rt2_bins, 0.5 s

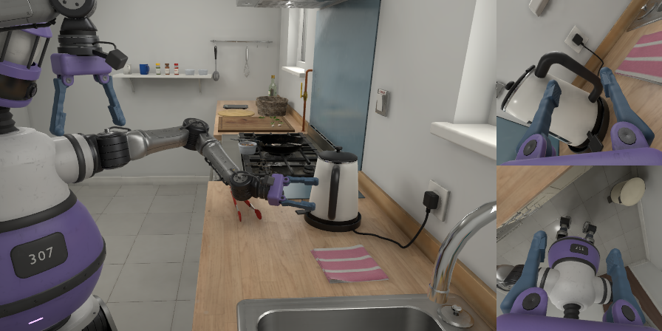R 372 57 397, 0 0 -100, 0 -100 0, 100. L 513 611 133, 90 44 0, 36 -72 -59, 68. Camera 1018 -246 536, -62 72 -31, 75 66 1

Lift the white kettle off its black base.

0 128 128 128 128 128 128 0 167 146 126 128 128 126 101
